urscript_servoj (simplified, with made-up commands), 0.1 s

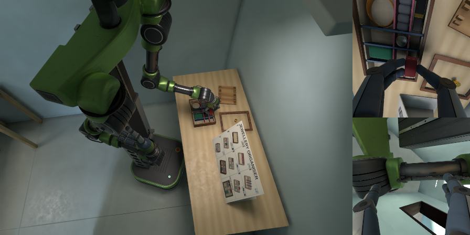R joints 7 -43 129 0 104 0, 66 -219 1421, -76 9 64, -63 8 -77, 126, tips 0 -75 146, 12 74 147, -12 74 147. L joints 7 -19 98 -19 -43 -149, 381 281 888, -1 -1 -100, 88 47 -1, 19, tips 0 17 145, 12 -19 147, -12 -19 146. Torso joints 841. Base. Camera 409 -474 2184, -17 43 -88, 96 29 -4
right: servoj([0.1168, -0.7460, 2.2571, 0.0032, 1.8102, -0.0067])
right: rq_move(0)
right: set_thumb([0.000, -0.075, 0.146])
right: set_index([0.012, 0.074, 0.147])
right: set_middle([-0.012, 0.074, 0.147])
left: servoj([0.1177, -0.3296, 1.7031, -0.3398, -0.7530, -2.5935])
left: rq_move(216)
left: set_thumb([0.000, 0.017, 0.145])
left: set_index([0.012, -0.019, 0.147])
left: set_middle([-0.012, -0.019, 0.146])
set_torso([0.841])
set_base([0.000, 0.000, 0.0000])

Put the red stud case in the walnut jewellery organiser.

left: servoj([0.1407, -0.3291, 1.6617, -0.3071, -0.6769, -2.6606])
left: rq_move(246)
left: set_thumb([0.000, 0.008, 0.142])
left: set_index([0.012, -0.010, 0.144])
left: set_middle([-0.012, -0.012, 0.144])
